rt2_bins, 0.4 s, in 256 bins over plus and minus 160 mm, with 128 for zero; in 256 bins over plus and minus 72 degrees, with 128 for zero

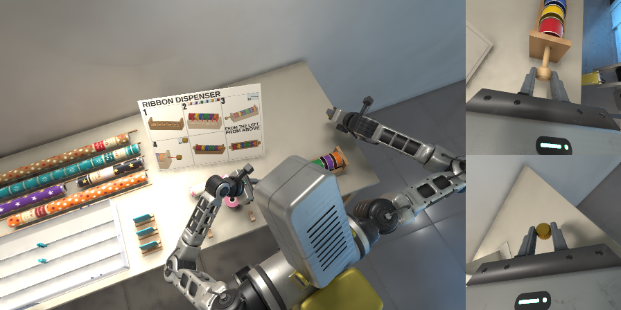R 431 -450 112, 72 -18 -67, -57 -70 -43, 29. L 349 -69 61, -15 -71 -68, -98 20 1, 28. Base. Camera 33 197 1145, 40 -21 -90, -53 -85 -4

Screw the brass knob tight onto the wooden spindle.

0 76 128 117 172 125 120 208 128 128 128 128 128 128 209 128 128 128
